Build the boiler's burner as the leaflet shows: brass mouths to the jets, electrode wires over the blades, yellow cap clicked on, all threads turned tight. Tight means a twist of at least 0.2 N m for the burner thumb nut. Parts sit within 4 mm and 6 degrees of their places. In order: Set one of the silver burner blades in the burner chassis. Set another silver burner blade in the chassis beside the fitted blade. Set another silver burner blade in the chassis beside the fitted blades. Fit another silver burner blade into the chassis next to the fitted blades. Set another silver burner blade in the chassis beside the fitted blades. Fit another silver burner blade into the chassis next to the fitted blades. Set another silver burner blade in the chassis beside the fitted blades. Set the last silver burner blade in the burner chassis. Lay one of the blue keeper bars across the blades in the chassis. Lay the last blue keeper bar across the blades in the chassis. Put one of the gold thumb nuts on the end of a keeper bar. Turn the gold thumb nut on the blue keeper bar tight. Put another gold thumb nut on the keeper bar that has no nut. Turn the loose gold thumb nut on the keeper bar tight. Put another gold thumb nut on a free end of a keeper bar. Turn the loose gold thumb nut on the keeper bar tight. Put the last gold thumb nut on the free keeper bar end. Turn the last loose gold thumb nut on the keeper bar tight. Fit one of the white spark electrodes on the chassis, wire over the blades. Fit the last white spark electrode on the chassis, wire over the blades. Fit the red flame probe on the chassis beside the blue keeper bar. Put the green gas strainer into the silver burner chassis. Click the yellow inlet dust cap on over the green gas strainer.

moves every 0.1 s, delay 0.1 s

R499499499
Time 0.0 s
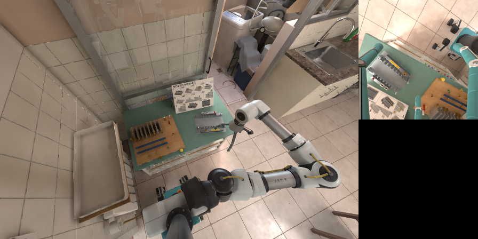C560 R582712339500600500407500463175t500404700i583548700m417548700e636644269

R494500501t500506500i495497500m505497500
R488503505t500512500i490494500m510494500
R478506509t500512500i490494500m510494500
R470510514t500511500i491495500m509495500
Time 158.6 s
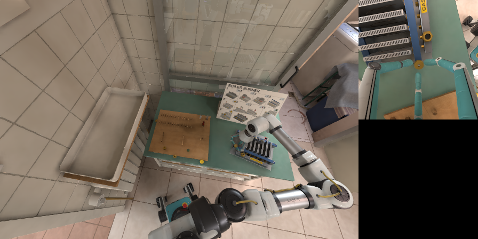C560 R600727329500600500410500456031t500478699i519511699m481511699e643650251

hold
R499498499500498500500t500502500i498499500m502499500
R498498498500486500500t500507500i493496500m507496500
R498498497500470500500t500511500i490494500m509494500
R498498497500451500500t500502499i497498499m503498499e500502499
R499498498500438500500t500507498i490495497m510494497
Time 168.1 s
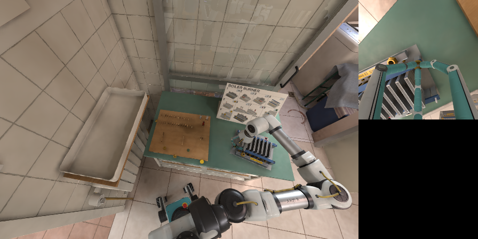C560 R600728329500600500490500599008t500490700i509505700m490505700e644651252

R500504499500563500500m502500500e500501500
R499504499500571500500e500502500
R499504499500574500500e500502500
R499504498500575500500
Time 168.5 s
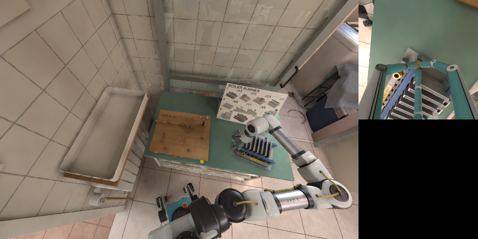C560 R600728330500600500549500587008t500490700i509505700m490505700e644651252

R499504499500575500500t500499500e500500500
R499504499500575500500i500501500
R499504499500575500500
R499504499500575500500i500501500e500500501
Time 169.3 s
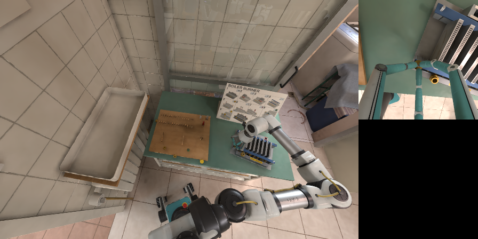C560 R600728330500600500577500437008t500490699i510504699m492507699e644651252

R499503499500575500500t500498501
R499503499500575500500i499502501
R499503499500575500500m499497501e500500499
R499503499500575500500
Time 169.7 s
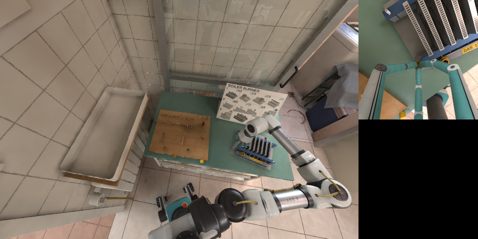C560 R600729330500600500501500400007t500490699i510504699m492505699e644651252

R499504498500576500500i498502501e500502499
R499504499500576500500t500498501i498503501m498499501e500501500
R499504499500575500500e500500500
R499504499500575500500m498500501e500499500
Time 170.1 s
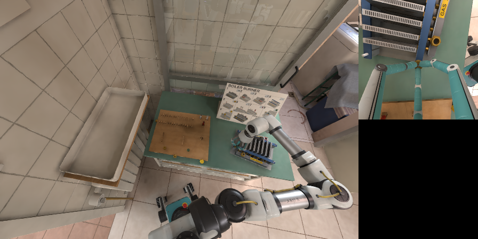C560 R600728330500600500423500436007t500490699i510504699m492504699e644651252

R499504499500575500500i498504501e500501500
R499504499500575500500m498501501
R499504499500573500500
R499504499500565500500m498502501
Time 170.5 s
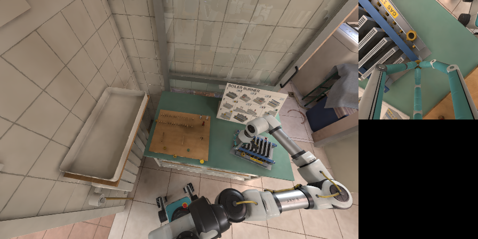C560 R600728330500600500402500518007t500490700i508505699m492503699e644651252

R499504499500554500500m497502501e500501500
R499504499500535500500
Ri501502501m497503501
hold
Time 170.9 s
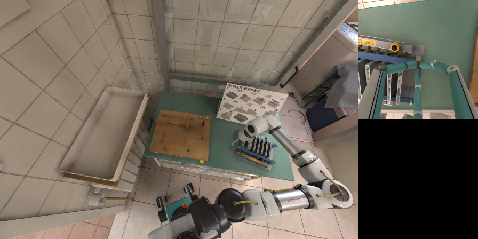C560 R600728329500600500433500574007t500490700i507506699m491503699e644651252

Ri502501501
Rm498503501
R499503499i503501501
R499500499m498504501
R499496499500498501500i503500501
R499496499500486501500i504500501
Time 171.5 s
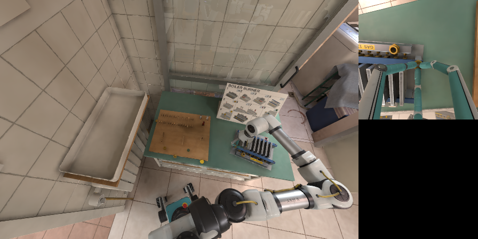C560 R600728329500600500437500578008t500490700i507506699m491505699e644651252

R500496498500471500500
R499497498500452500500t500501499i500499499m501498499e501501498
R499498498500438500500i499499499
R499498499500430500500
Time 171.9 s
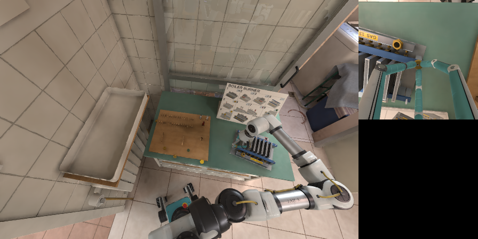C560 R600727329500600500417500556012t500489700i511506700m489507700e644650251

R499499499500427500500i499500500m501499500e500500501
R499499499500426500500
R499499499500426500500e500503501
R500499499500426500500
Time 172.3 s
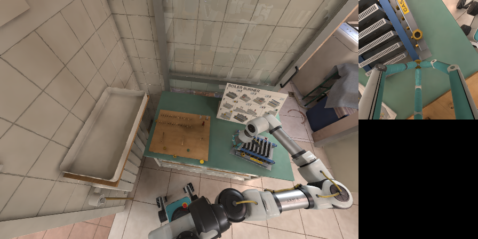C560 R600728329500600500403500476009t500489699i509505699m491506699e643651251

R499499499500426500500
R499499499500426500500e501502498
R499499498500426500500
R499499498500427500500
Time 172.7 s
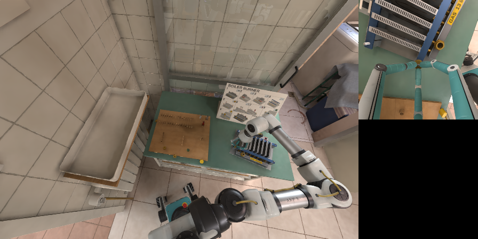C560 R600728329500600500457500410008t500489699i509505699m491505699e643651252

R500499499500427500500e500500500
R499499499500426500500
R500499499500426501500e500503499
R499499499500426501500
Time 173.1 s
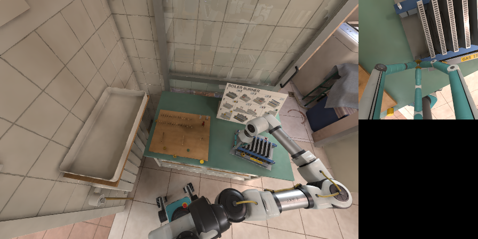C560 R600728329500600500542500409008t500489699i509505699m491505699e643651252

R500498499500426501500
R499498499501426500500e500502499
R499498498501426500500
R499499498500426500500
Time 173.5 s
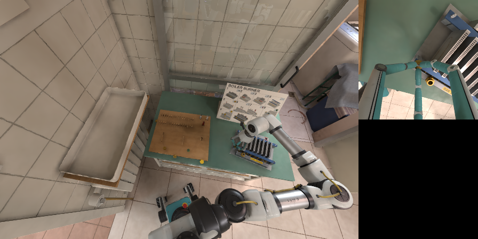C560 R600727329500600500597500474008t500489699i509505699m491505699e644651251

R500499499500426500500e500501500
R500499499500426500500
R499499499500427500500e500502500
R499499499500427500500
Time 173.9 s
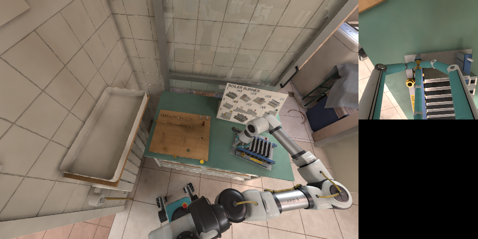C560 R600728329500600500581500558008t500489699i509505699m491505699e644651251

R499499499500428500500e500502501
R500499499500436500500
R500499499500447500500
R499502499500467500500
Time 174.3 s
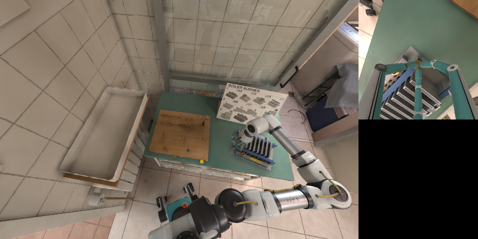C560 R600728329500600500511500599008t500489699i509505699m491505699e643652251

R499505499500486500500
R499505499500509500500
R500504498500529500500e500502499
R499504499500549500500i499499500m501499500e500503500
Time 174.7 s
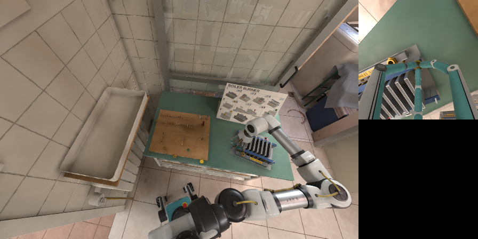C560 R600729330500600500486500599008t500490699i509505699m491505699e644652252

R499504499500563500500t500504499i494496498m506496498e500503500
R499504498500571500500t500508497i489494496m511493496e500501500
R499503498500574500500t500510497i487493495m513492495
R500502500500575500500t500507498i491496497m509495497
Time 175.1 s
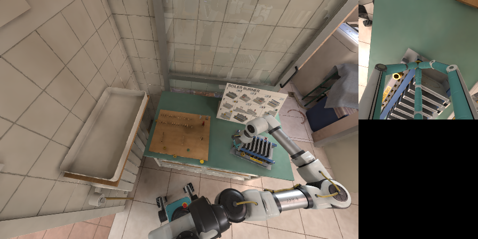C560 R600729330500600500548500588000t500492698i505502698m495503698e644652252

R500502499500575500500t500504499i493497498m506496498e500500499
R500502499500576500500t500502500i496498499m504498499
R499502499500576500500t500501501i498500500m502499500e500503499
R499502499500575500500t500500501i499501500m500499500
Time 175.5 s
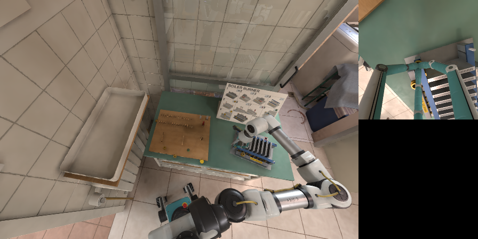C560 R600729329500600500598500519000t500494698i505502697m496503697e644652252

R500503499500575500500t500499501m500500501
R500503499500575499500t500498501i501501501m498500501e500500501
R500503499500575499500
R500503499500575499500t500498501i501501501e500502501
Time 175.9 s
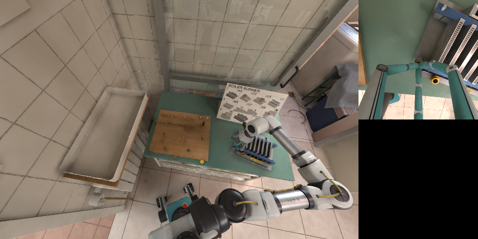C560 R600729329500600500577500437000t500494698i506503698m496504698e644651252

R500503499500575500500t500497501m497500501
R500503499500575500500
R500503499500576500500i501502501m497501501e500501500
R500503499500576500500
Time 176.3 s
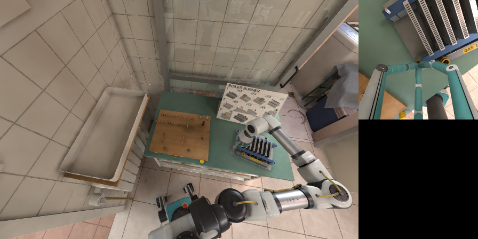C560 R600729330500600500501500400000t500493698i506502698m495504698e644651252

R500503499500575500500
R500503498500575500500e500501499
R500503498499575500500i501502501
R500503498499575500500
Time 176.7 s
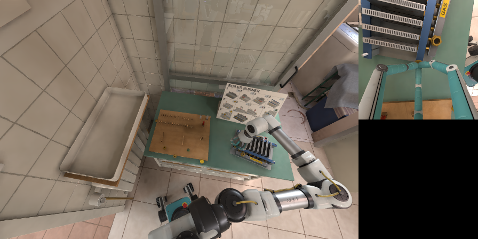C560 R600729330500600501423500436001t500493698i507502698m495504698e644651252

R499503498499575500500e500500501
R499503498500575500500
R499503498500574500500e500502500
R499503498500566500500
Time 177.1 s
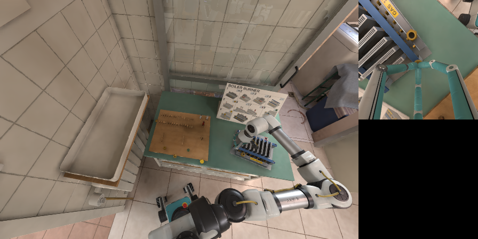C560 R600729330500600500402500518001t500492698i506502698m494503698e644651252

R499503498500554500500
R499503498500534500500
hold
hold
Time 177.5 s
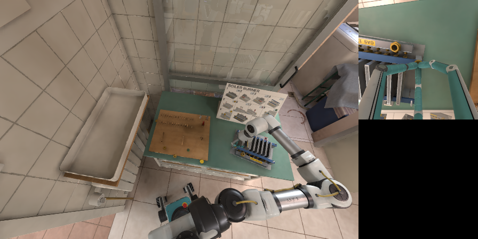C560 R600729330500600500433500574001t500492698i506502698m494503698e644651252

hold
hold
R498500498
R498496498500499500500
R498496498500487500500
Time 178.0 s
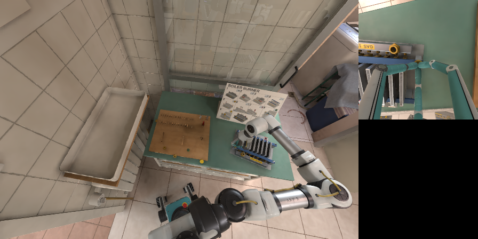C560 R600729330500600500437500577002t500492698i506503698m494504698e644651252

R499496499500472500500e500503500
R500498499500453500500t500499501i502501501m498501501e500503500
R500498499500440500500
R499499499500432500500t500499500e500501500
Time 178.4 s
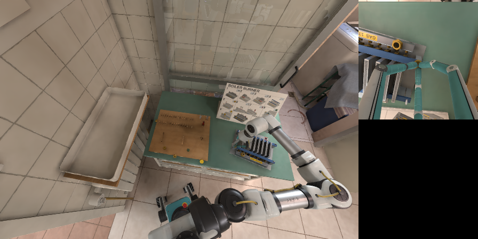C560 R600728329500600500418500557005t500491699i508504699m492505699e643651252

R499498498500429500500
R499499499500428500500
R499499499500428500500e500501500
R499499499500428500500
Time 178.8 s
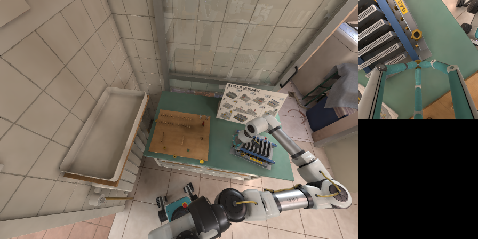C560 R599728329500600500402500478008t500490699i509505700m491505700e643651251

R499499499500428500500e500503500
R500498499500428500500
R500499498500428500500e500501499
R499499498500428500500
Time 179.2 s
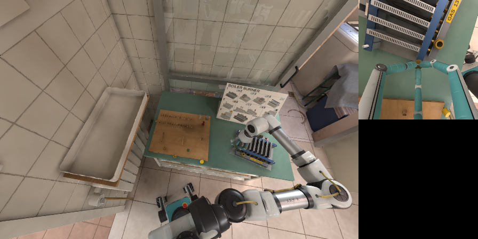C560 R600728329500600500452500412008t500490699i509505700m491505700e643651251

R499499499500428500500e500502501
R499498499500428500500
R499499499500428500500
R500499499500428500500e500500500
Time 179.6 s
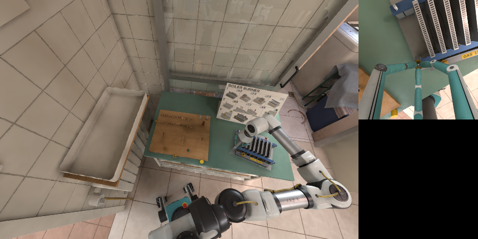C560 R600728329500600500535500406008t500490699i509505700m491505700e643652252

R499499499500428500500
R499499499500428500500e500504500
R499499498500430500500
R499499499500438501500
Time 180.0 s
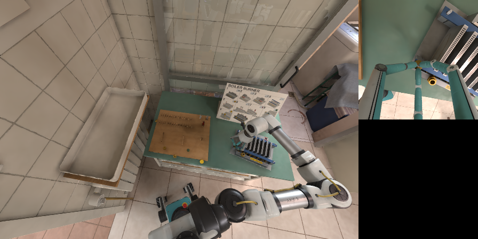C560 R600728329500600500594500465008t500490699i509505700m491505700e643651252

R500499499500449501500
R500502499500468500500
R500505499500486500500
R499506499500509500500i501500500e500504501
